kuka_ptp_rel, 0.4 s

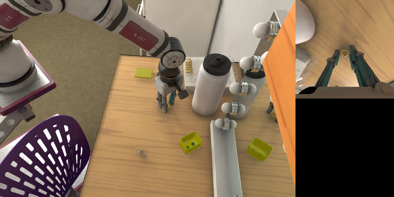R joints 67 52 24 88 -27 46 -115, 672 -459 806, 0 0 -100, -99 12 0, 29. Torso joints 357. Camera 301 -792 1486, 39 47 -79, 75 -66 -2

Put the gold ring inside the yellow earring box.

PTP_REL {A1 -0.06, A2 0.23, A3 -0.11, A4 0.05, A5 -0.10, A6 -0.28, A7 0.07}
